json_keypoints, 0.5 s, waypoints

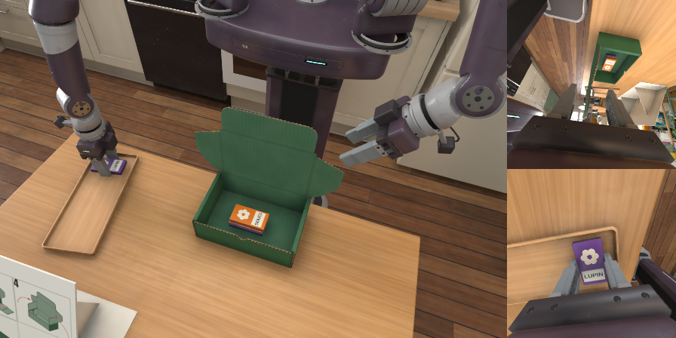R 385 -402 17, -1 0 -100, -97 -22 1, 45. L 330 191 260, 1 -64 -76, 100 1 1, 54. Base. Camera 813 163 741, -59 -21 -78, -35 94 1
{"right": {"points": [386.3, -402.5, 136.7, 417.1, -394.6, 16.5, 353.6, -409.2, 16.9]}, "left": {"points": [328.7, 268.1, 352.2, 367.3, 191.2, 260.7, 293.7, 190.4, 260.0]}, "base": [0.0, 0.0, 0.000]}

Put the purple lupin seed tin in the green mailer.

{"right": {"points": [397.2, -353.4, 187.3, 423.5, -347.8, 67.2, 369.3, -357.9, 67.5]}, "left": {"points": [328.7, 267.5, 352.3, 367.3, 190.6, 260.9, 293.6, 189.8, 260.1]}}
